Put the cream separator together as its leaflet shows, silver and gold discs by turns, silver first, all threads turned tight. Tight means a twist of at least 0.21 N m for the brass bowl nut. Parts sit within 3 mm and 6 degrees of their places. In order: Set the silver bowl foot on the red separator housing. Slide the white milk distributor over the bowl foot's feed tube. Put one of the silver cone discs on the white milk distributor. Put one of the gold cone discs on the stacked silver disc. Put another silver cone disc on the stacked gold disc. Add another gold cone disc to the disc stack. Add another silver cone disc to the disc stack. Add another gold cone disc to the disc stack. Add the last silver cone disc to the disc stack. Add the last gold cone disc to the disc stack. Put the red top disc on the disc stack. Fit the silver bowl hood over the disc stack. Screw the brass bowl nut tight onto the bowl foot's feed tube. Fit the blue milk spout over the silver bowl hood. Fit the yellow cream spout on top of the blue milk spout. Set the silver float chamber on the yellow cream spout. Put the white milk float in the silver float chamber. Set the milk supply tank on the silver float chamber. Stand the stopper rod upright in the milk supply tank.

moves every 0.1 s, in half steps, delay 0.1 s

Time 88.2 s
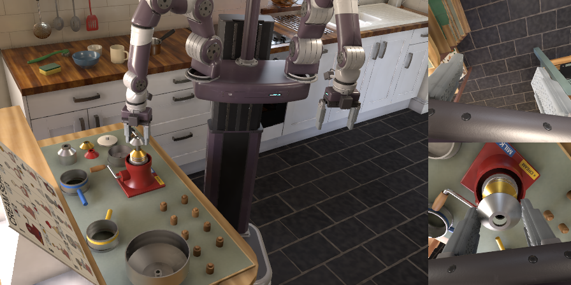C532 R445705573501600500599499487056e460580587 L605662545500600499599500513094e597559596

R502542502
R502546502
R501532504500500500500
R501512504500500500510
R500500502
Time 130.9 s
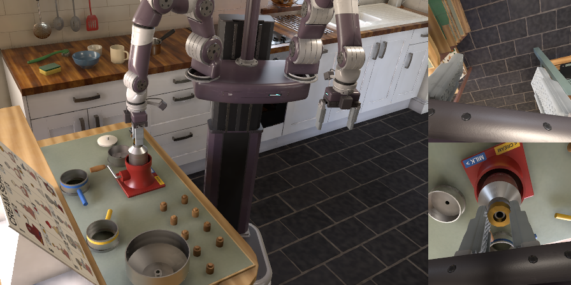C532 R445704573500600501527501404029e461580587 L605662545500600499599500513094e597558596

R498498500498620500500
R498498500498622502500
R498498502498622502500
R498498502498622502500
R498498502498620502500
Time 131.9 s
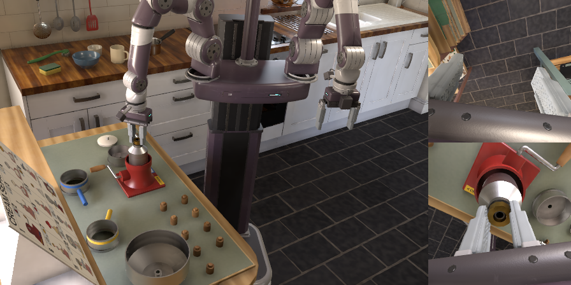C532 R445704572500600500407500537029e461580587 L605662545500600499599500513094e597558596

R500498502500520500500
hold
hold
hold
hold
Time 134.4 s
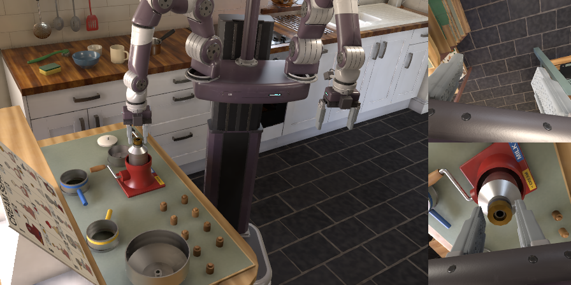C532 R445704573500600500595500533042e461580587 L605662545500600499599500513094e597558596

R500498502502380502500e502502502
R502500502500380500500
R503498503500380500500
R500498502500388500500
R500498502500418500500
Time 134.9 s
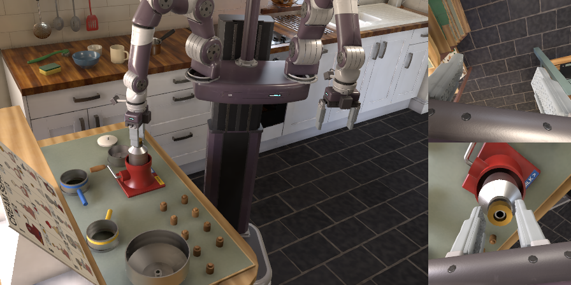C532 R445704573500600500512500599042e461580587 L605662545500600499599500513094e597559597

R500498502500454500482
R500498502500480500500
hold
hold
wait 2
R502498502498550500490
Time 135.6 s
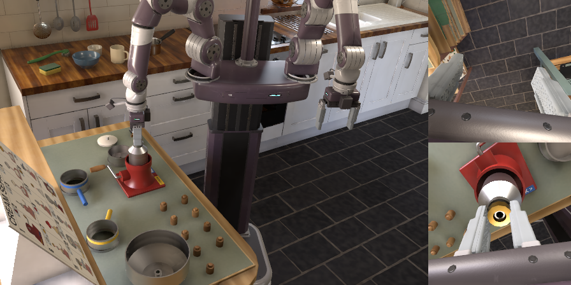C532 R445704573500600500481500598029e461580587 L605662545500600499599500513094e597559596

R502498502498600500500
R500498502500620500500
R500498502500620500500
R502498500498622500500
R502498500498620500500
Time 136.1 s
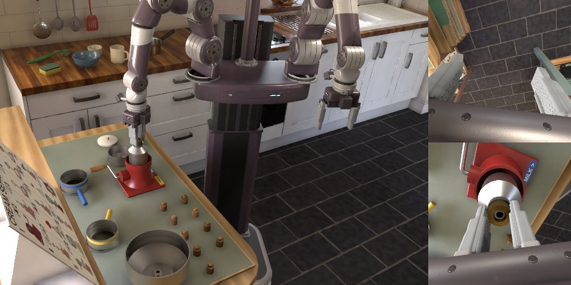C532 R445704573500600500558500581029e461580587 L605662545500600499599500513094e597559596

R500498500498620500500
R500498500498622500500
R500498500498622500500
R500498500498620500500
R500498500498620500500
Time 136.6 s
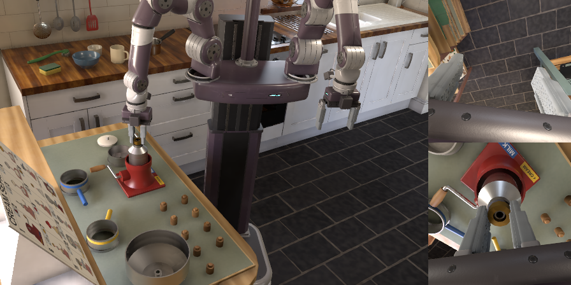C532 R445704573500600500598500482029e461580586 L605662545500600499599500513094e597559596

R500498500498620500500
R500498500498620500500
R500498500498622500500
R498498500498620500500
R498498500498620500500
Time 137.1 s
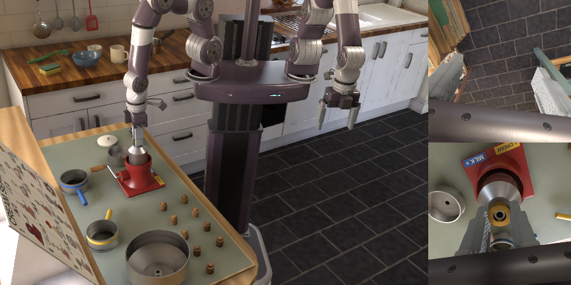C532 R445704573500600501527501404029e461580586 L605662545500600499599500513094e597559596

R498498500498620500500
R498498500498620500500
R498498502498620502500
R498498502498622502500
R498498502498622502500
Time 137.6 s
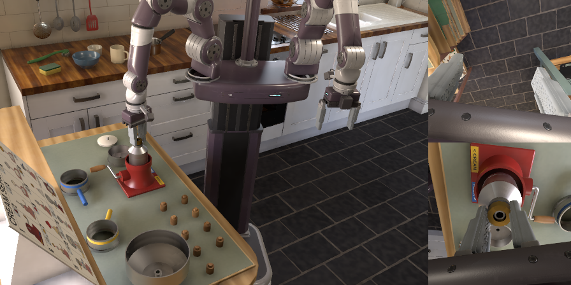C532 R445704573501600501425501434029e461580586 L605662545500600499599500513094e597559596

R498498502498620502500
R500498502498620502500
R500498502498614502500
R500498502500582500500
R500498502500546500513
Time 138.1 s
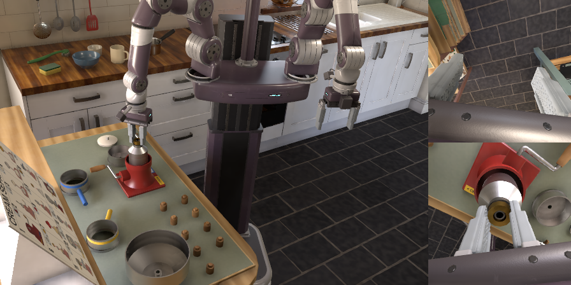C532 R445704573500600500407500537029e461580586 L605662545500600499599500513094e597559596

R500498502500520502500
hold
hold
hold
hold
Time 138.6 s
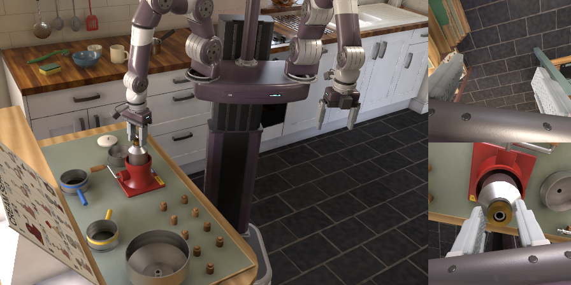C532 R445704572500600500417500556042e461580586 L605662545500600499599500513094e597559596

R501498504500450500500
R501498504500400500500
R502498502500382500500
R502500502500380500500
R502500502500380500500
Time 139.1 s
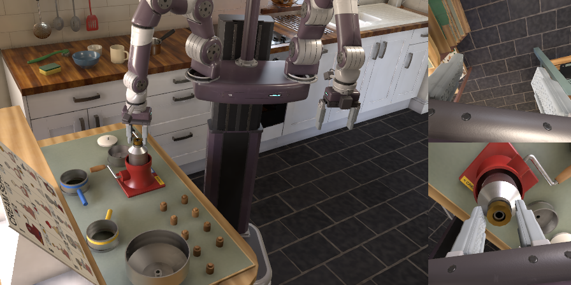C532 R445704573500600500400500490042e461580586 L605662545500600499599500513094e597559596

R500498502500380500500
R500498502500380500500
R500498502500378502500
R501498504500378502500
R503498503500380500500
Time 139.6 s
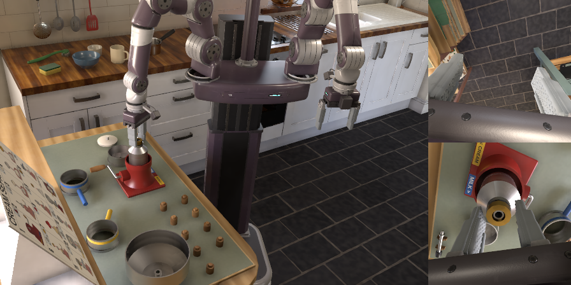C532 R445704573500600500466500406042e461580586 L605662545500600499599500513094e597559596

R502498502502380500500
R500498502502380502500e505502503 Le500498500
R500498502500380500500
R500498502500380500500
R503498503500380500500
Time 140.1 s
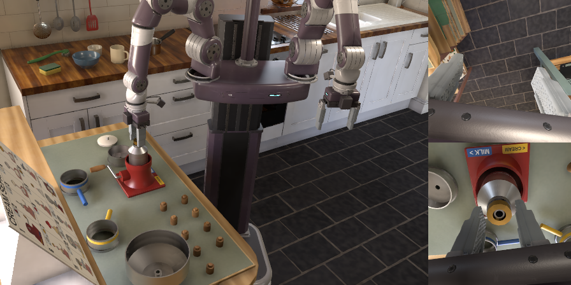C532 R445704572500600500570500428042e461580587 L605662545500600499599500513094e597559596

R503498503500378502500
R500498502500378502500
R500498502500380500500
R500498502502380500500
R502498502500380502500
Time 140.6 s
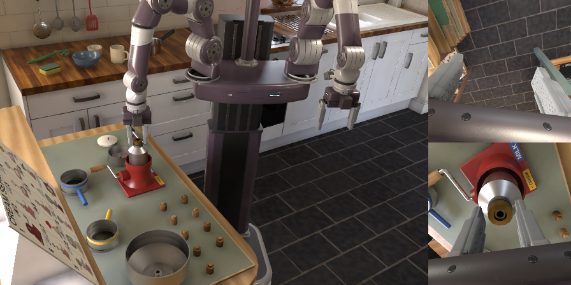C532 R445704573500600500595500532042e461580587 L605662545500600499599500513094e597559596

R502498502500380502500
R501498504500378502500
R501498504500378500500
R500498502500386500500
R500498502500418500500
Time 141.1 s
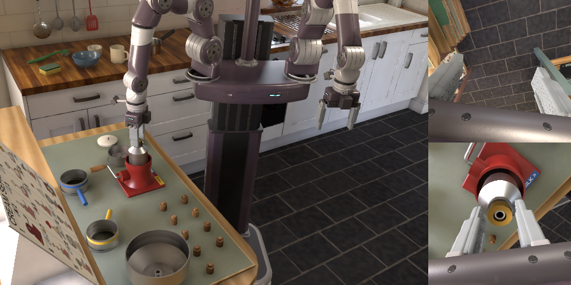C532 R445704573500600500512500599042e461580587 L605662545500600499599500513094e597559596

R502500502500454500482
R502500502500482500500
R500498502
hold
hold
R500498502500500502490
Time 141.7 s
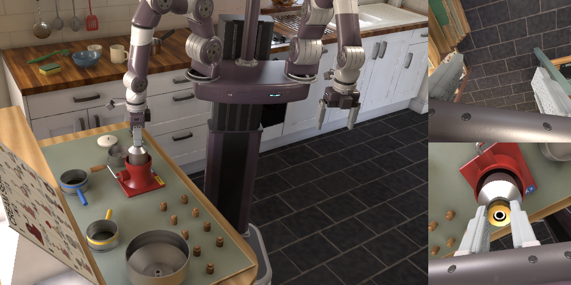C532 R445704573501600500482500598029e461580587 L605662545500600499599500513094e597559596

hold
hold
hold
R500498502498550500500
R500498502498600500500
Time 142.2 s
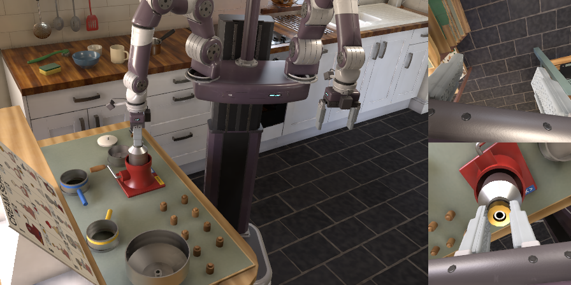C532 R445704573500600500482500598029e461580586 L605662545500600499599500513094e597559596

R500498502500618500500
R500498500500620500500
R500498500498620500500
R500498500498620500500
R500498500498620500500
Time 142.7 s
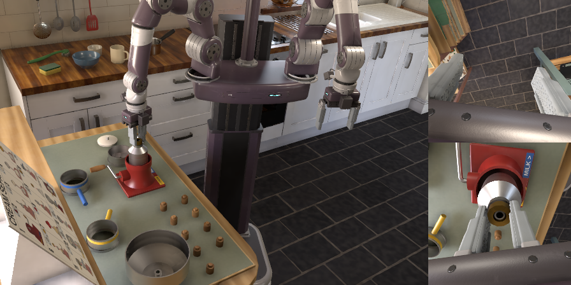C532 R445704573500600500575500566029e461580586 L605662545500600499599500513094e597559596

R500498500498622500500
R500498500498622500500
R500498500498622500500
R500498500498620500500
R500498500498622500500
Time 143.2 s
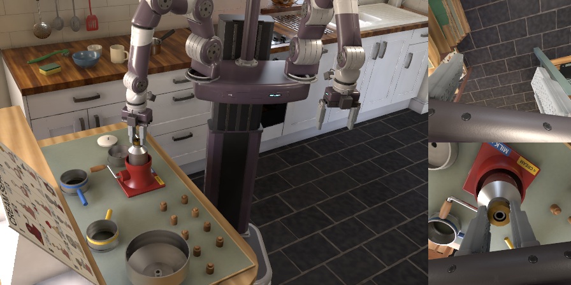C532 R445704573500600501592500462029e461580586 L605662545500600499599500513094e597559596

R500498500498622500500
R500498500498620500500
R500498500498620500500
R500498500498620500500e505502505 Le500498500
R498498500498620502500
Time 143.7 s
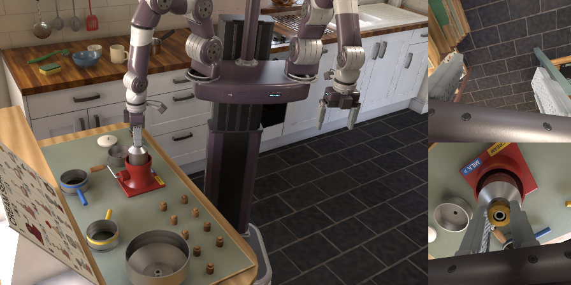C532 R445704573501600501505501400029e460580586 L605662545500600499599500513094e597559596

R498498502498620502500
R498498502498622500500
R498498502498620500500
R500498502498620502500
R500498502498622502500
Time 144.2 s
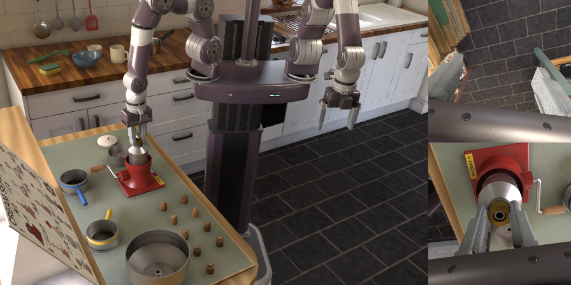C532 R445704573501600500412501452029e461580587 L605662545500600499599500513094e597558596

R500498502498622500500
R500498502498614500500
R500498502500582500500
R500498502500546502513
R500498502498520502500
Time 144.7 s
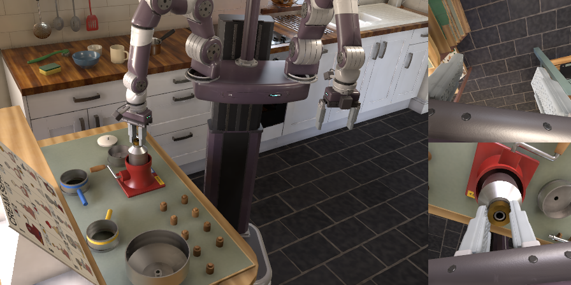C532 R445704573501600500413500549029e460580586 L605662545500600499599500513094e597558596

R500498502498506500500
hold
hold
hold
R500498502500454500500
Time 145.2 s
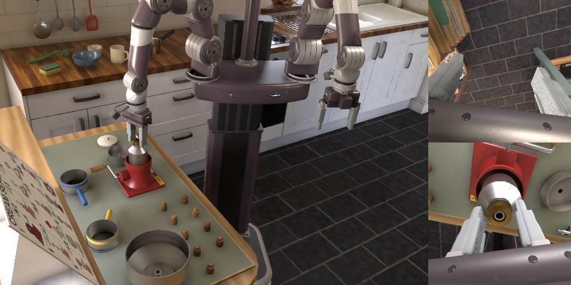C532 R445704573500600500417500556042e460580586 L605662545500600499599500513094e597558596

R500498502500406502500
R502498502500388502500
R503498503502388500500
R501498504502388500500
R500498502500386500500
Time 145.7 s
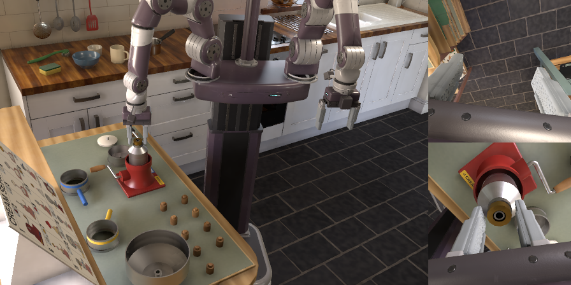C532 R445704573500600500403500474042e461580586 L605662545500600499599500513094e597558596

R502498502500388500500
R502498502500388500500
R500498502500388500500
R500498502500388500500
R500498502500388502500
